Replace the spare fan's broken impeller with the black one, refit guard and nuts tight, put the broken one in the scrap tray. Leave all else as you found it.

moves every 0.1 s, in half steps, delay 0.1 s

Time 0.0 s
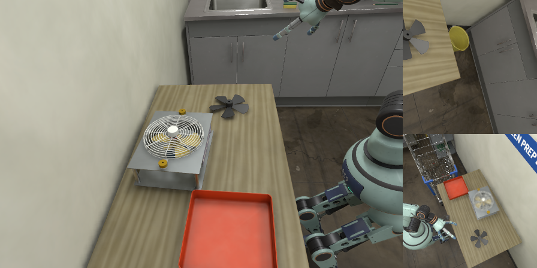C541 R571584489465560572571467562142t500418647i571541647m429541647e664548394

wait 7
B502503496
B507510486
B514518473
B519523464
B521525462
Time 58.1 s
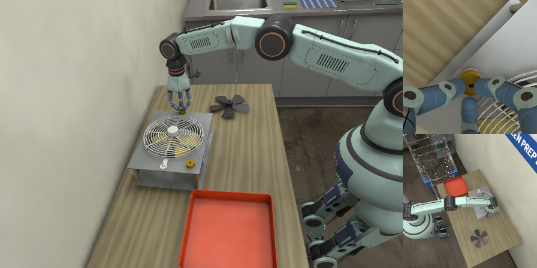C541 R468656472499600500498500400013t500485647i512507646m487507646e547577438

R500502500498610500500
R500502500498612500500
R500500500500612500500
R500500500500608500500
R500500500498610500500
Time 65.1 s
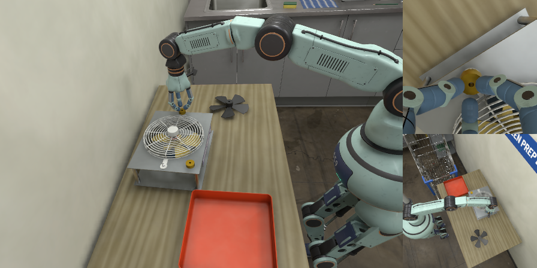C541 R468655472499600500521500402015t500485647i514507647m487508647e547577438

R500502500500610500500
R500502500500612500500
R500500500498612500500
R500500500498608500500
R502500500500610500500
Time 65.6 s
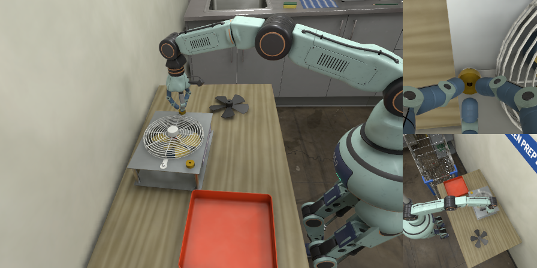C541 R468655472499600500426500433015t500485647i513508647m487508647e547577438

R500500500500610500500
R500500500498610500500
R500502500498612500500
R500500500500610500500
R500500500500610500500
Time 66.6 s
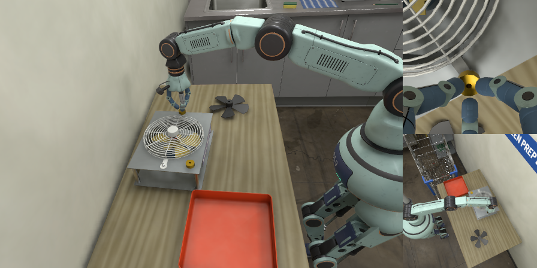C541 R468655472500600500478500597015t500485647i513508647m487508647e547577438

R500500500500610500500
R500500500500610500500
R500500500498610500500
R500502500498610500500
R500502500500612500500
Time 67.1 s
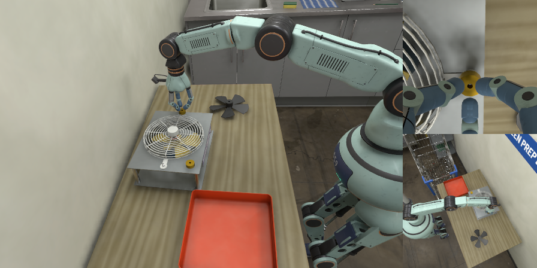C541 R468655472500600500579500561015t500485647i513508647m487508647e547577438

R500502500500610500500
R500504500500594500500
R500506500500576500500
R500510500500544500500
R500512500500512500500
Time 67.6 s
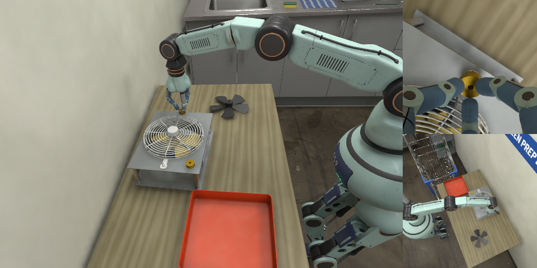C541 R468656472499600500599501485015t500485647i513508647m487508647e547577438

R500510500500476500500
R500508500500446500500
R498508500500418500500
R498508500500398500500
R498508500502388500500
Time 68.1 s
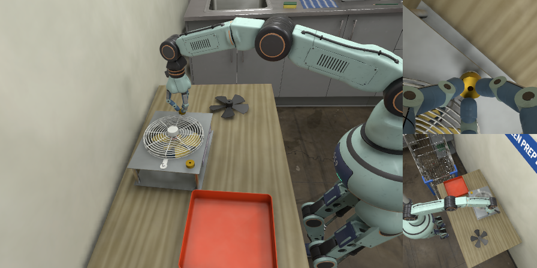C541 R468657472500600500599500514014t500485647i513508646m486506646e547578438

R500508502502388500500m501502501
R498508502500386500500i501499501
R498508502500388500500
R498508502500388500500m501503501
R498508502500386500500
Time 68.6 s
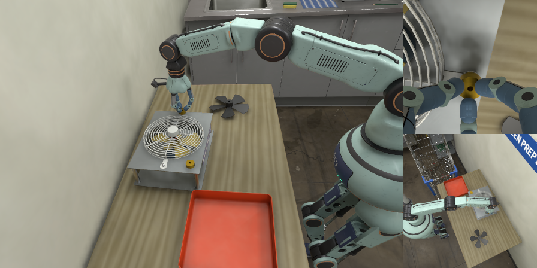C541 R468657472500600500539500592014t500485647i512508646m486506646e546578438

R498508500500386500500
R498508500500388500500i502500501
R498508500500386500500m501504501
R498508500500386500500
R498508500500386500500
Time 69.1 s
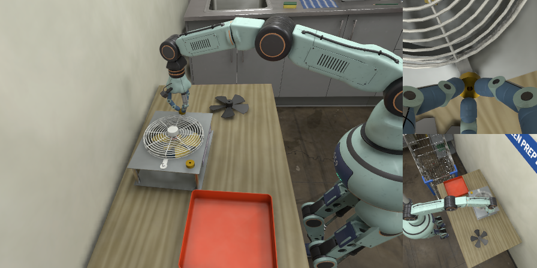C541 R468657472500600501432499574013t500485647i512507646m487506646e547577438

R498508500500386500500m501505501
R498508500500386498500i503501501
R500508500500386498500
R500508500500388500500m499504501
R500508500500388500500i503502501
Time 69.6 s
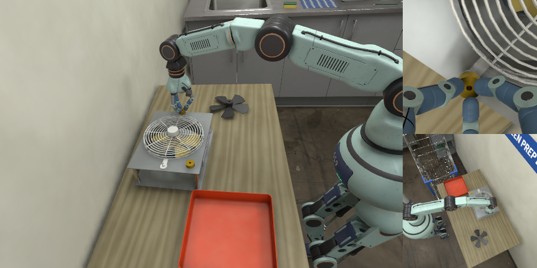C541 R468657472499600501401500489013t500485647i513507646m488508646e547577438

R500508500500386498500m498503501
R500508500500388498500
R498508500500388500500m497502502
R500508500500386500500
R500508500502386500500m496502502
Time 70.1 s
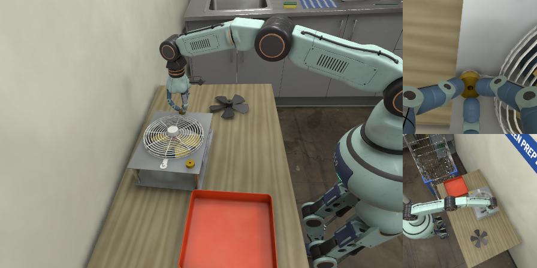C541 R468657472499600500468499405014t500485647i513508646m489508646e547578438

R500508500502386500500
R500508500502388500500i503500502
R500508500500390500500i503499502m496502502
R500508500500402500500
R498508502502422500500m495502502
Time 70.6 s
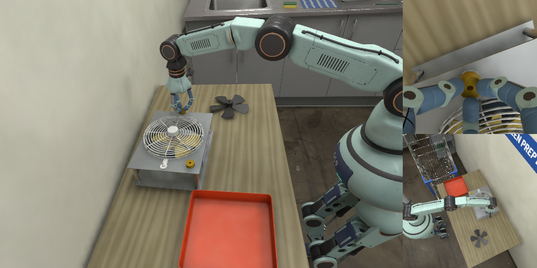C541 R468657472499600500557500418014t500485647i513509646m488508646e547577438

R498508502502452500500
R498508500500482500500
Ri504498502
hold
Rm495501502
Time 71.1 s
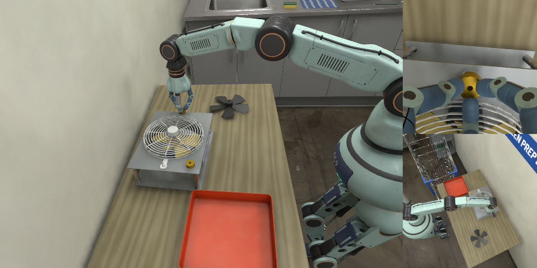C541 R468657472500600500583500444014t500485647i512509647m487508647e547577438

Ri505498502
R498502502m500499500
R498496502500502500500m503499499
R498494502500524500500
R500494500500552500500i501500500
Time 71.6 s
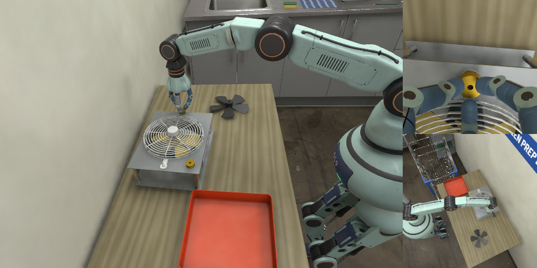C541 R468656472500600500583500444017t500485647i515507648m484508648e547577438

R500494500500580500500i498501499m501499499
R500496500500600500500i497501498
R500500500498608500500
R500500500498610500500
R500500500500612500500
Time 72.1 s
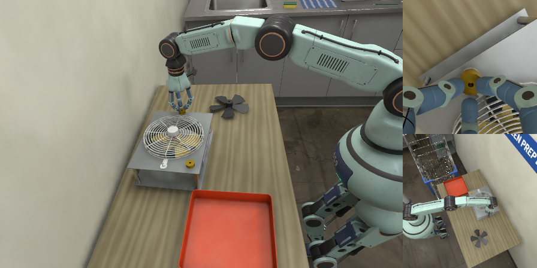C541 R468655472500600500521500402015t500485647i514507647m487507647e547577438

R500500500500608500500
R500500500500608500500
R502500500500612500500
R500500500498612500500
R500500500498610500500
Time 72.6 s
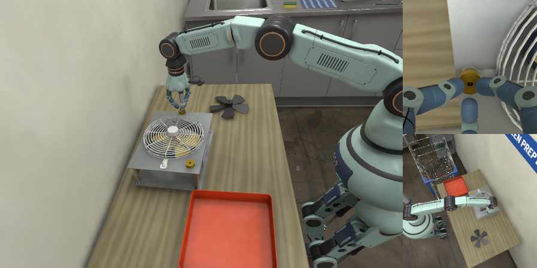C541 R468655472500600501426500433015t500485647i514507646m487507646e547576438

R500502500500610500500
R500500500500608500500
R500500500498610500500
R500500500498612500500
R500502500500610500500
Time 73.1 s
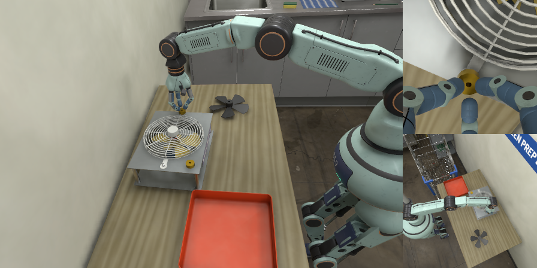C541 R468655472500600500408500540015t500485647i514507646m487507646e547577438

R500500500500610500500
R500500500500610500500
R500500500500610500500
R500500500498610500500
R500500500498612500500
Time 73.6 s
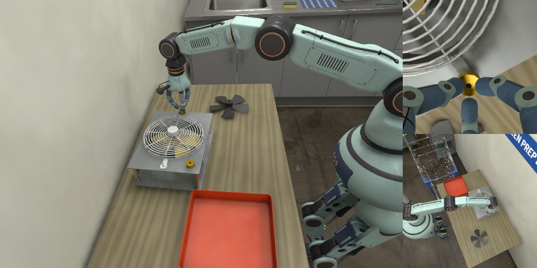C541 R468655472500600500477499597015t500485647i514507646m487507646e547577438

R500500500500610500500
R500500500500610500500
R500500500500610500500
R500502500500610500500
R500502500500610500500
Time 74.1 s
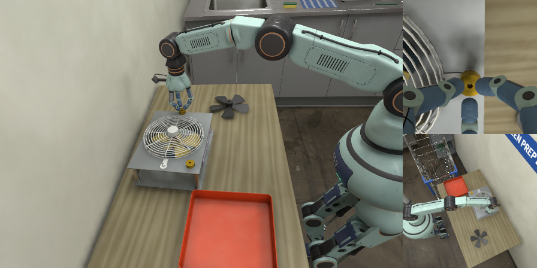C541 R468655472500600500579500561015t500485647i514507646m487507646e547577438

R500502500500608500500
R500504500500594500500
R500504500500574500500
R500508500500544500500
R500514500500512500500
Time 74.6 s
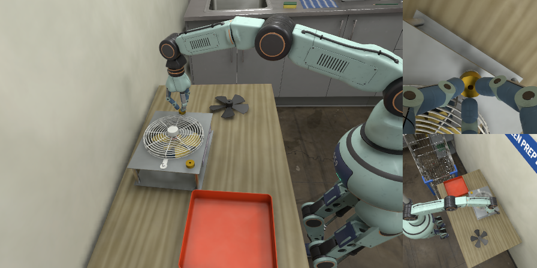C541 R468656472500600500599501485015t500485647i514507646m487507646e547577438

R500512500500476500500
R500508500500446500500
R498508500500418500500i500500501
R498508500500398500500m501502501
R500508500500390500500
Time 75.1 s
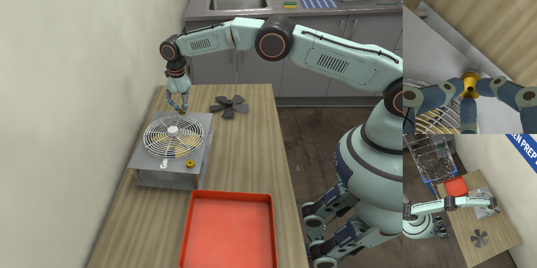C541 R468657472500600500599500514014t500485647i513508646m486506646e547578438

R500508502500386500500m501503501
R498508502500388500500
R498508502500388500500
R498508500500386500500i501500501m501504501
R500508500500388500500
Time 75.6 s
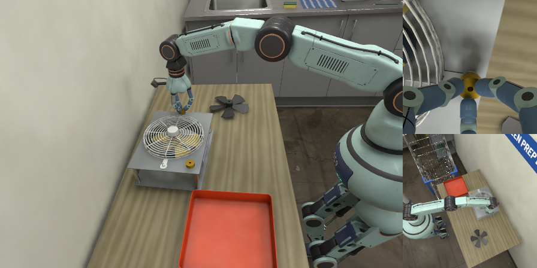C541 R468657472500600500539500592014t500485647i512508646m486506646e546578438

R500508500500388500500i502500501m502504501
R498508502500388500500
R498508502500388500500
R498508500500388500500m501504501
R498508500500386500500i502501501
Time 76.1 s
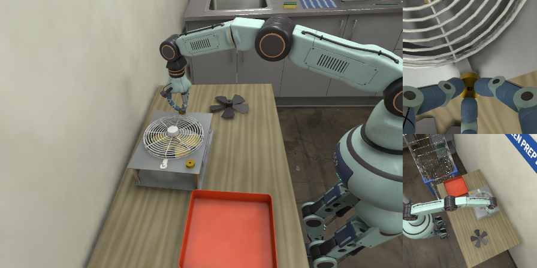C541 R468657472500600500441499581013t500485647i513507646m487507646e547578438

R498508500500386500500m500505501
R498508500500386500500
R498508500500388500500
R498508500500388498500i502502502
R498508500500386498500m499505502
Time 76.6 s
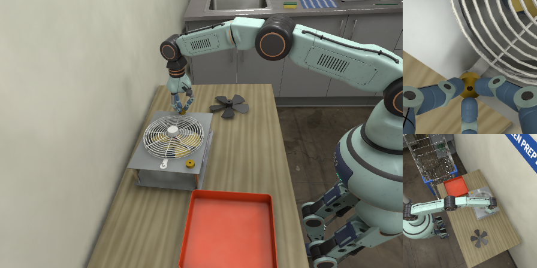C541 R468657472499600500401499489013t500485647i513507646m488507646e547577438

R500508498500388500500
R500508500500386500500
R500508500502386500500
R500508500502388500500i503502501m497503501
R500508500502386500500
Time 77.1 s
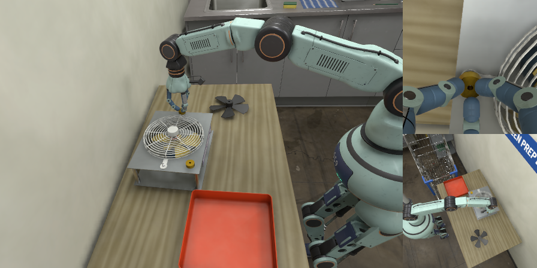C541 R468657472499600500459500409014t500485647i512508647m488509647e547578438

R500508500500386500500i504501501m497502501
R500508500500388498500
R498508500502388500500m497501502
R500508500502402500500
R500508500500424500500i504500502m496501502
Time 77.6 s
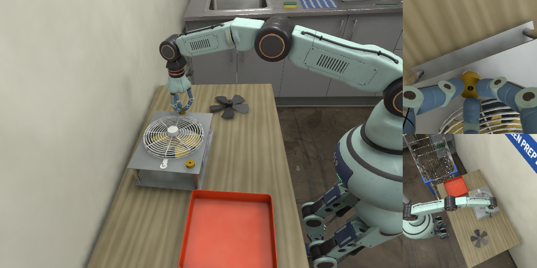C541 R468657472499600500558500418014t500485647i513509646m488509646e547578438

R500508502500454500500
Rm496502502
Ri505499502m496502502
hold
R498508502500498500500t500495500i509501502m491504502
R498502502t500487500i519507501m482510501
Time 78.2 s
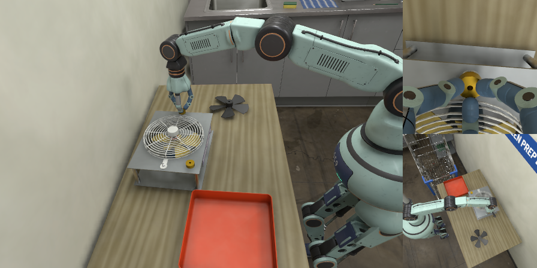C541 R468657472499600500583501444014t500485647i512509646m488508646e547577438

R500494500500500500500i520508501m480510501
R500490500500518500500i511506500m492504499
R500492500500540500500i499501499m500500499
R500500500500566500500i495499499m504498499
R500500500500588500500
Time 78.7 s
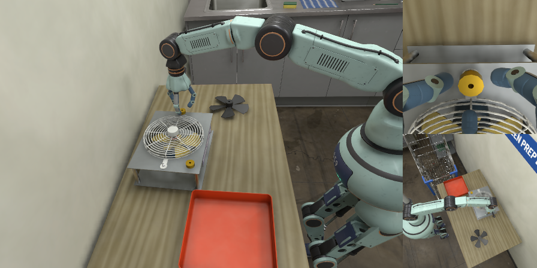C541 R468656472499600500570500428045t500472647i528515647m473516647e547577438

R500500500500600500500m502499500
R500500500500598500500
R500502500498580500500i499500500
R500502500498560500500
R500510500500534500500
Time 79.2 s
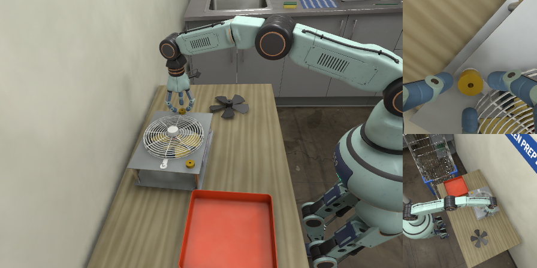C541 R468656472499600500494500400041t500472647i525514646m475514647e547577438

R500518500
R500522500500502500500
R500522500
R500514500
hold
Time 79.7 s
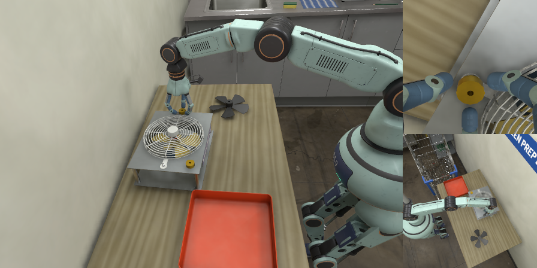C541 R468660472499600500484500401041t500472647i525514646m475514647e546578438

hold
Rt500505500i496498500m504498500
Rt500512500i490494500m511494500
Rt500504500i497498500m503498500
Rt500505498i494496498m506496498
Rt500506497i492495496m507496496
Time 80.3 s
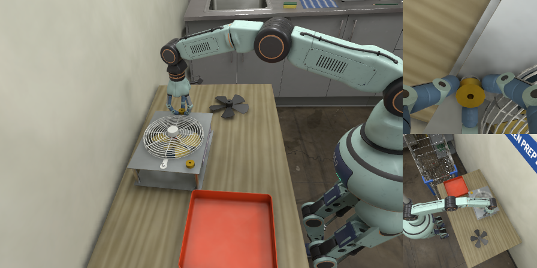C541 R468661472499600500484500401027t500479647i520511647m482511647e546579438

hold
hold
R500498500
R500494500
R500492500
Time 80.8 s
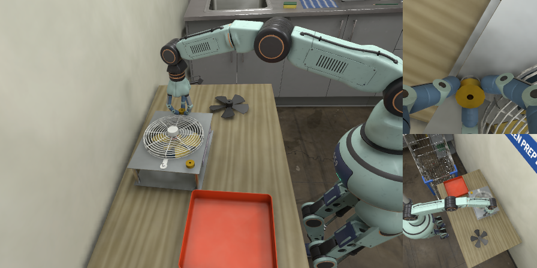C541 R468660472499600500484500401025t500480646i519511646m483510645e546579438

R500494500500500498500
R500496500
hold
hold
hold
